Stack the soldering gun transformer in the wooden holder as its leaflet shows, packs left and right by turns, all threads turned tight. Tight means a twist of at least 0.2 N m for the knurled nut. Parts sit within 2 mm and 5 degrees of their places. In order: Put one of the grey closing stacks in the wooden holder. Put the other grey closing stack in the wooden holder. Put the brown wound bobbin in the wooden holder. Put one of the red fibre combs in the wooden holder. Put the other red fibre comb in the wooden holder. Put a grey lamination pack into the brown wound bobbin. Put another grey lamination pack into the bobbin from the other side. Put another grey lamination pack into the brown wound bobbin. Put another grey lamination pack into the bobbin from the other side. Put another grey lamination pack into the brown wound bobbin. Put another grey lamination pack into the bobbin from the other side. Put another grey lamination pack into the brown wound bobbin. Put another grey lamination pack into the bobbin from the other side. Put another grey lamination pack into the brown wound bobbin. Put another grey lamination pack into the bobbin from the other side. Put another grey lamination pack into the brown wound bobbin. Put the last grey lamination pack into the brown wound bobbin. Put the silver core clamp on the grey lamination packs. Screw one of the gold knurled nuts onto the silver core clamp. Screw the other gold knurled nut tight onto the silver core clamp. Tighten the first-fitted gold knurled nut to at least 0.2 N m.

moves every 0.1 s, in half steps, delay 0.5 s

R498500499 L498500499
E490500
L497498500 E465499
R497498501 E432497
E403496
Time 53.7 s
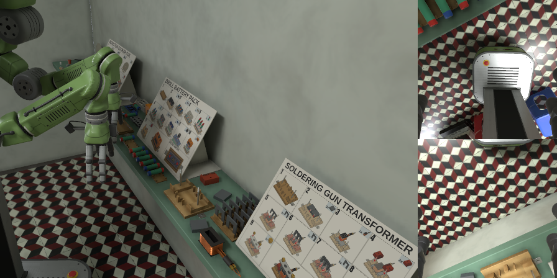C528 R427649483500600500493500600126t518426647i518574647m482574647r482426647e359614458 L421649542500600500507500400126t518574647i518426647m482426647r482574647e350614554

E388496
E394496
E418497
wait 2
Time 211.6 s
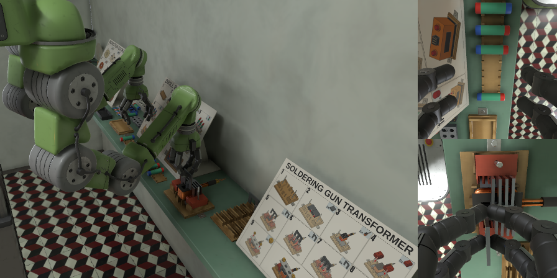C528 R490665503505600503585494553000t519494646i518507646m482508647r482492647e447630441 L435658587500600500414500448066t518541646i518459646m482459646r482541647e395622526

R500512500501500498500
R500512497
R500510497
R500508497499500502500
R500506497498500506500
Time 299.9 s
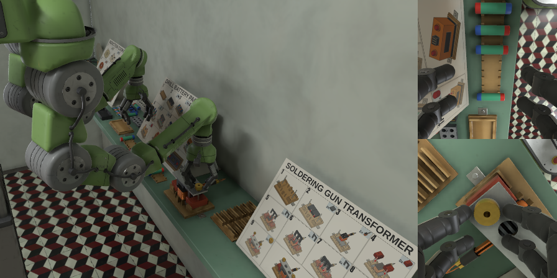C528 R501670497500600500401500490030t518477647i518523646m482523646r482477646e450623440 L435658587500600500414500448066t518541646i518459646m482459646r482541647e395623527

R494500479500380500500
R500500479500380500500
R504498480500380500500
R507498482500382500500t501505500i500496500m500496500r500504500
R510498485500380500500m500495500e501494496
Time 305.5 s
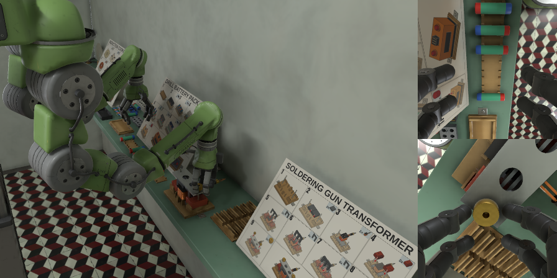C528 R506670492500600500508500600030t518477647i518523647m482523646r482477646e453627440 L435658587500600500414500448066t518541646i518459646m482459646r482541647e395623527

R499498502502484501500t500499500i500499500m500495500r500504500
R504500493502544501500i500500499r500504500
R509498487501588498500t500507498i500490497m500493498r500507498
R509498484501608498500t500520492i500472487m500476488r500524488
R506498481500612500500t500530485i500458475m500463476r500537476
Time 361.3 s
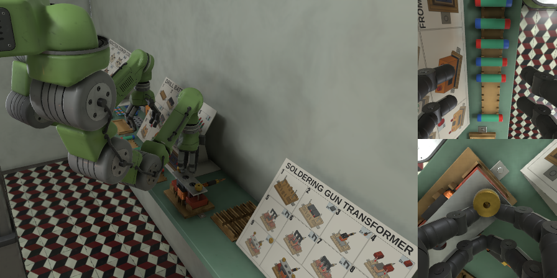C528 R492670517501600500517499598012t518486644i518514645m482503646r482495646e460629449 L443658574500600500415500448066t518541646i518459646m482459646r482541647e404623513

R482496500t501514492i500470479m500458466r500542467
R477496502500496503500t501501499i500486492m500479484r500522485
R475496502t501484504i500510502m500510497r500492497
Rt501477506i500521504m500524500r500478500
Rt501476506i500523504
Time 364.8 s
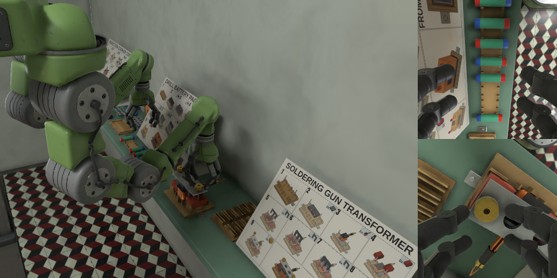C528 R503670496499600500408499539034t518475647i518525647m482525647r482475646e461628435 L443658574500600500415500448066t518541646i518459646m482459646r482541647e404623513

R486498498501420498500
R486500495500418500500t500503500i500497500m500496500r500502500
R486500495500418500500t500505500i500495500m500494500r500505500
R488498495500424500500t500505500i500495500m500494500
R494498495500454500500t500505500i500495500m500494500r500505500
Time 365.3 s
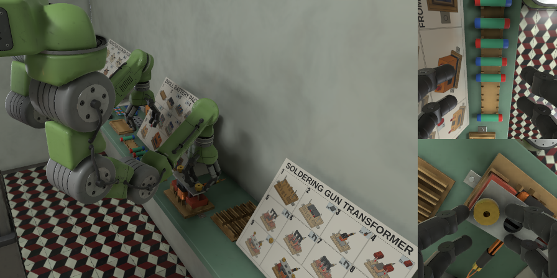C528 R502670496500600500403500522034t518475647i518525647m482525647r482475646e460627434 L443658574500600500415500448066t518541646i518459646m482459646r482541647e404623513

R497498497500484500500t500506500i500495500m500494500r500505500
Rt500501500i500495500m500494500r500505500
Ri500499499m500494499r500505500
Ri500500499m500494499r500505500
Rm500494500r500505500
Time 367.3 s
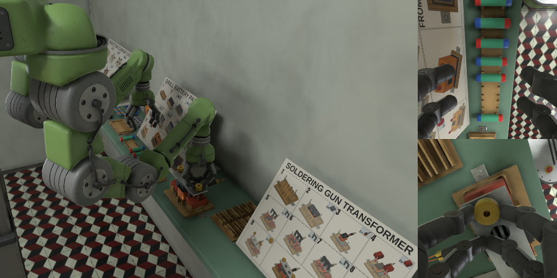C528 R501670497501600500400501491018t518483646i518517646m482504645r482495645e459627434 L443658574500600500415500448066t518541646i518459646m482459646r482541647e404623513

R504498495500540500500
R504498495500540500500
R504498495500538500500
R502498494500538500500
R502496494501540498500
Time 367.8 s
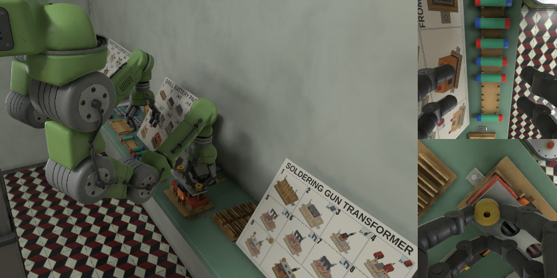C528 R502670496500600500404500527018t518483646i518517646m482504645r482495645e460628435 L443658574500600500415500448066t518541646i518459646m482459646r482541647e404623513

R502498494501540498500
R502498494500540500500
R502498494500540500500
R502498494502540501500
R501498493502540501500
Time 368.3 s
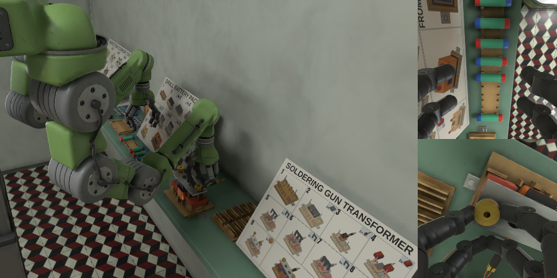C528 R504670496500600500419500559018t518483646i518517646m482504645r482495645e461630435 L443658574500600500415500448066t518541646i518459646m482459646r482541647e404623513

R501498493500540500500
R501498493500540500500
R501498493500540500500
R501498493500540500500
R499498492500540500500
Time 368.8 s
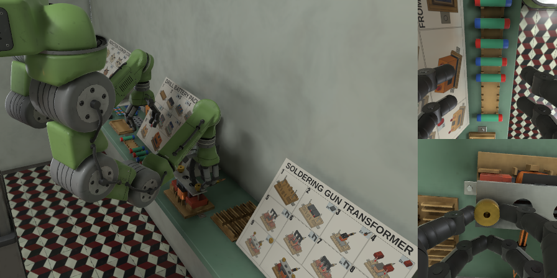C528 R505670494500600500445500583018t517483646i518517646m482504645r482495645e462631434 L443658574500600500414500448066t518541646i518459646m482459646r482541647e404623513

R499498492500540500500e500496497
R499498492500540500500
R499498492500540500500
R499498492500542500500
R499498492500542500500
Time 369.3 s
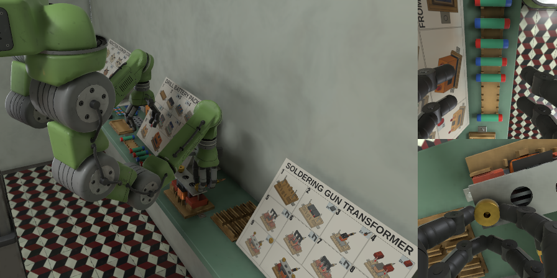C528 R505670493500600500477500597018t517483646i518517646m482504645r482495645e462632434 L443658574500600500415500448066t518541646i518459646m482459646r482541647e404623513

R497498492500540500500
R497498492500540500500t502532482i499456472
R499498492501542498500i499456472
R502498491501540498500i499456471
R504498490500540500500i499457471
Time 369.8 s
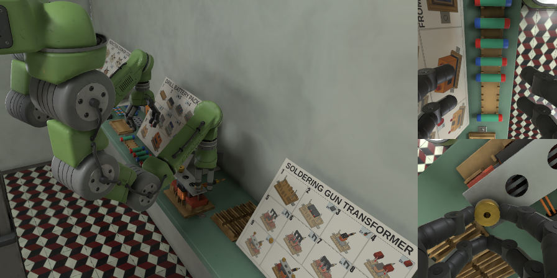C528 R505670491500600500513500599018t517483646i518517646m482504645r482495645e461633433 L443658574500600500415500448066t518541646i518459646m482459646r482541647e404623513

R505500497500490500500i499457471
hold
Ri499459472
hold
hold
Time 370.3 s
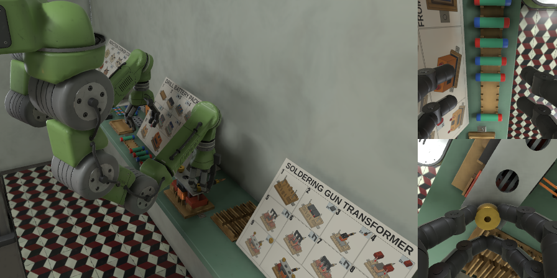C528 R503670491500600500547500588014t519486645i518516645m482504645r482495645e460634432 L442658574500600500415500448066t518541646i518459646m482459646r482541647e404623513

hold
R500500497500500500500
hold
R504498495t498527485
Rt498518489i500467477m500457465r500542466
hold
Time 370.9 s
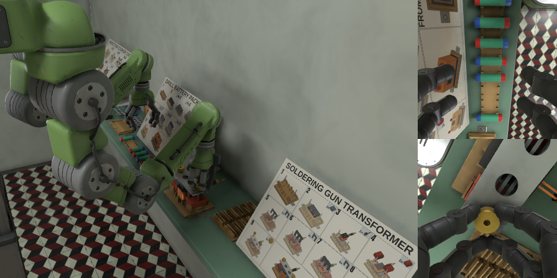C528 R503670491499600501540500591012t520486645i518514645m482504645r482495645e461634432 L443658574500600500415500448066t518541646i518459646m482459646r482541647e404623513

Rm500458466r500542467
R515498486500498497500t499507495i500476485m500468477r500532478
R517500483500496497500t499489503i500497497m500496494r500505494
Rt499474507i500517504m500519501r500482501
Rt499470508i500522505m500523502r500479502
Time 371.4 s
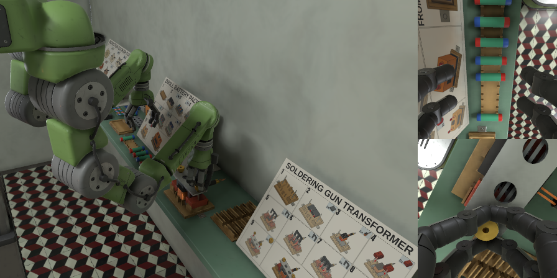C528 R502670492499600501541500591000t520500639i518507643m482503645r482495645e460634432 L442658574500600500415500448066t518541646i518459646m482459646r482541647e404623513

Rt499466509i500523505r500481503
Rt498467508i500510501
Rt497470507i500501500m500503500r500497500
Rt498497501
R497498503498498499500t499510499
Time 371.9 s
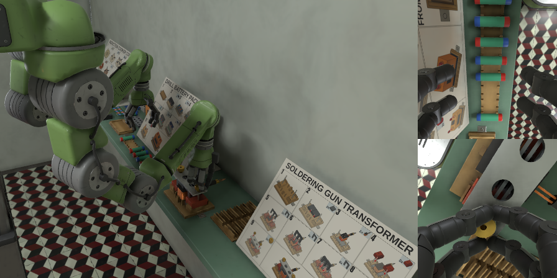C528 R503669493499600502540499592008t521494639i518518646m482516646r482483646e461634433 L442658574500600500415500448066t518541646i518459646m482459646r482541647e404623513

Rt500512499i500498500r500501500
Rt500508499i500499499m500499500
Ri500499499
hold
Rt500501500i500499500r500501500
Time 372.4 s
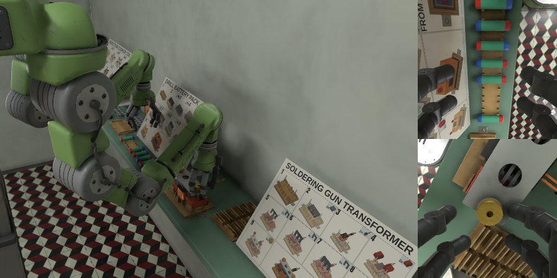C528 R505670490500600501540500592044t518467647i518527647m482526647r482474647e461634432 L444658573500600500414500448066t518541646i518459646m482459646r482541647e404623513

R503498500500478500500
R506498505500430500500
R506498511500394500500t500504500i500495500m500495500r500505500
R501498514501382498500t500505500i500495500
R497498513501404498500i500495500m500495500r500505500
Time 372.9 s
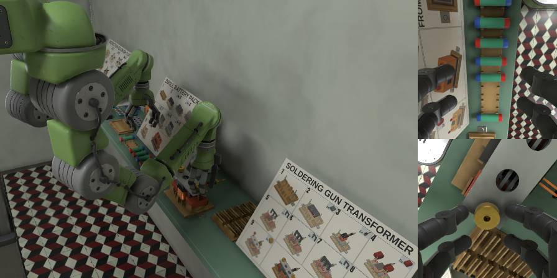C528 R504670490500600500539500592035t518474646i518525647m482525647r482475647e461634432 L443658574500600500415500448066t518541646i518459646m482459646r482541647e404623513

R498498506500450500500t500505500i500495500m500495500r500505500
Rt500505500i500495500m500495500r500505500
Rt500505500i500499500m500495500r500505500
Rt500499500m500495500r500505500e497488495
Rm500494500r500505500
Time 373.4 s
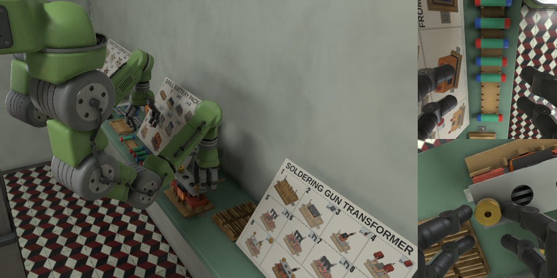C528 R505670494500600500458500591025t518479646i518521647m482521647r482480647e462631434 L443658574500600500415500448066t518541646i518459646m482459646r482541647e404623513

Rm500494500r500505500
R500498497m500494500r500505500
Rm500494500r500505500
R500498494500506500500m500494500r500505500
R501498493500522500500t500501499i500497499m500498499r500501499
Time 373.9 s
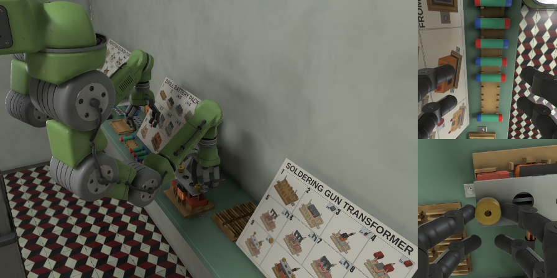C528 R505670494500600500453500588024t518481647i518521647m482513647r482487647e462629434 L443658574500600500415500448066t518541646i518459646m482459646r482541647e404623513

R501500493500534500500t500513495i500480492m500484491r500516491
R501500493501536498500t500525489i500463481m500468478r500532479
R502498491500536500500t500529485i500458475m500463472r500537473
R501498490500538500500t501530484i500457473m500463471r500537472
R499498492500538500500i500456472m500462470r500537471
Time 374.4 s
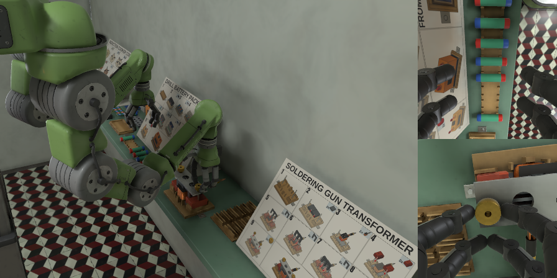C528 R505670493500600500459500591024t518481647i518521647m482506647r482492647e462630434 L443658574500600500415500448066t518541646i518459646m482459646r482541647e404623513

R499498492500538500500t501530482i500455470m500461468r500539469
R499498492500538500500t501531482i500454470
R499498492500538500500m500460467e500500497
R499498492500538500500
R497498492500540500500
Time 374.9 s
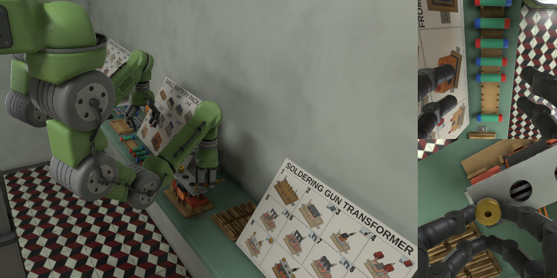C528 R506670492500600500493500600018t518484646i518518646m482504645r482495645e461631433 L443658574500600500415500448066t518541646i518459646m482459646r482541647e404623513

R491498492502538501500
R490498494502538501500
R490498494500538500500
R494498500500494500500
hold
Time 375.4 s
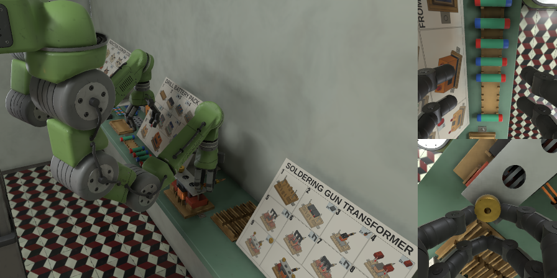C528 R507670490501600500528500596016t518484645i518517646m482504645r482495645e461632432 L443658574500600500414500448066t518541646i518459646m482459646r482541647e404623513

hold
hold
Rt500528484i500458472
hold
R497498500500500500500
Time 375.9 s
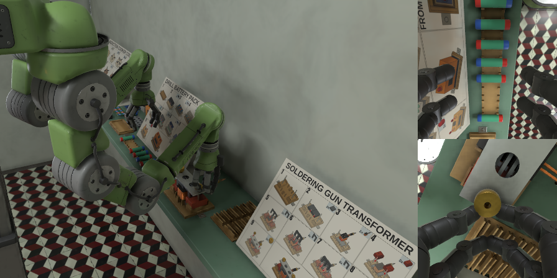C528 R507670489501600500540499592012t518487645i518515646m482504645r482495645e461633432 L443658573500600500414500448066t518541646i518459646m482459646r482541647e404623513

hold
hold
R483496504t501519488i500466475m500458466r500542467
Rt501515491
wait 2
Rt501512491m500458466r500541467
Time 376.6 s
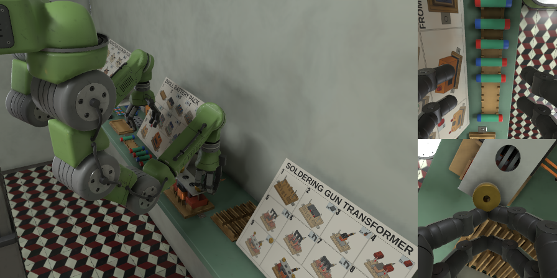C528 R509670489502600500541499591000t517499639i518505642m482504645r482495645e462633432 L443658573500600500414500448066t518541646i518459646m482459646r482541647e404623513

R483500504t501510492i500468475m500461468r500539469
R479500506500494503500t501499498i500481487m500477482r500523483
R476500506502494504500t501481505i500506500m500506497r500494498
R476500506t501471508i500522505m500524502r500477502
Rt501468509i500526505m500524503r500476503
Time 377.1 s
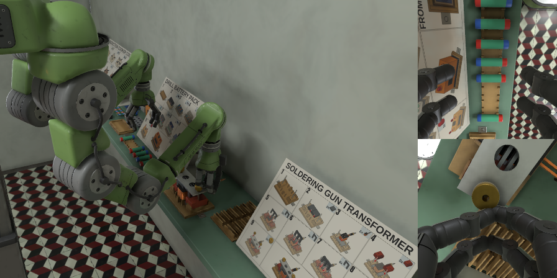C528 R509670489502600500541499591000t517502638i518507644m482504645r482495645e461633432 L443658573500600500415500448066t518541646i518459646m482459646r482541647e404623513

Rt501468509i500521504m500518503r500482503
Rt501476507i500506501m500506501r500493501
Rt500499501i500499499r500499500
R504500498500498500500t500508499i500496499m500499500
Rt500510498r500501500
Rr500501500
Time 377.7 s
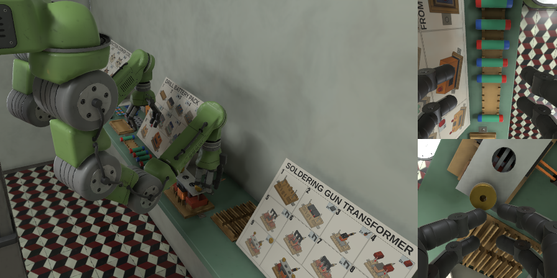C528 R507670489500600501540499592034t518476644i518526648m482525646r482476646e461633432 L443658573500600500415500448066t518541646i518459646m482459646r482541647e403623513

Rt500503500i500499500m500499500
Rr500501500
Ri500499499m500499500
R498498499t500501500i500498499m500498500r500502500
R500500500r500501500
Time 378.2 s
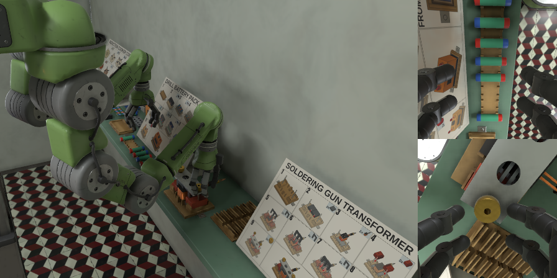C528 R506670490501600500538499592039t518472646i518527647m482527647r482473646e461633432 L443658574500600500414500448066t518541646i518459646m482459646r482541647e404623513

Rm500499500
R498498499
hold
hold
R498482496
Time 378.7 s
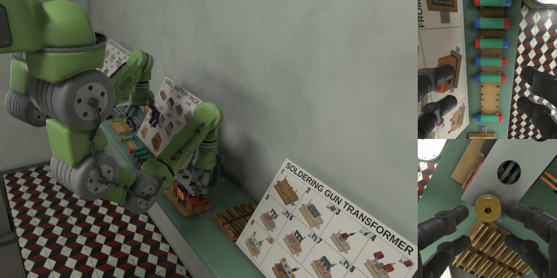C528 R506670490501600500538499592035t518474646i518526646m482526647r482474646e461633432 L443658574500600500415500448066t518541646i518459646m482459646r482541647e404623513

R501466490
R504462469
R508466446
R508468433
R509468429499500502500
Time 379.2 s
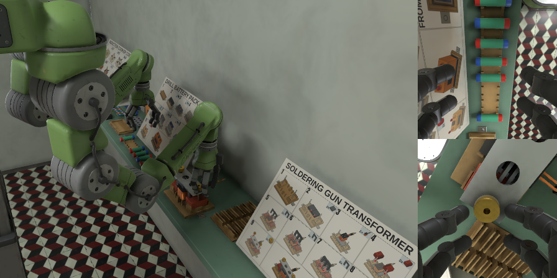C528 R506669490501600500538499592034t518475646i518525646m482525647r482475646e461632432 L443658574500600500415500448066t518541646i518459646m482459646r482541647e404623513

R508468430
R508470433
R507474440
R507478453
R502488473
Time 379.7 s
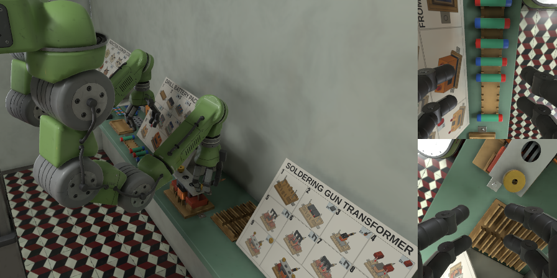C528 R508659476501600501538499592034t518475646i518525646m482525647r482475646e458625424 L443658574500600500415500448066t518541646i518459646m482459646r482541647e404623513

hold
hold
R500498500
hold
hold
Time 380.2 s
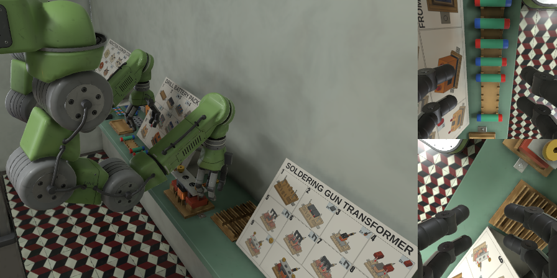C528 R510653463500600501538499592034t518475646i518525646m482525647r482475646e454619417 L443658573500600500415500448066t518541646i518459646m482459646r482541647e404623513

hold
hold
hold
hold
hold
